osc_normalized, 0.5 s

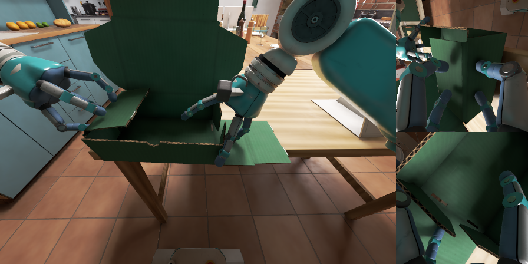R 385 -36 810, 3 50 -86, 100 -5 0, 126, tips 0 -93 110, 72 0 124, 0 101 104, -50 0 124. L 380 191 862, 0 -79 -61, -69 44 -57, 53, tips 0 35 122, 34 0 122, 0 -31 122, -38 0 123. Base. Head 0 43. Camera 160 0 1012, 73 0 -68, 0 -100 0

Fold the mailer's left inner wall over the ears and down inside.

[0.000, 0.000, 0.000, 0.000, 0.000, 0.000, -1.00, 0.000, 0.000, 0.000, 0.000, 0.000, 0.000, -0.006, -0.006, 0.006, -0.031, 0.000, -0.009, 0.003, 0.014, -0.009, -0.008, 0.002, -0.001, 0.01, 0.000, 0.022, 0.003, 0.028, 0.000, 0.007, 0.000, -0.037, 0.003, -0.031, 0.000, 0.004, 0.000, 0.000, 0.000, 0.000, 0.000]
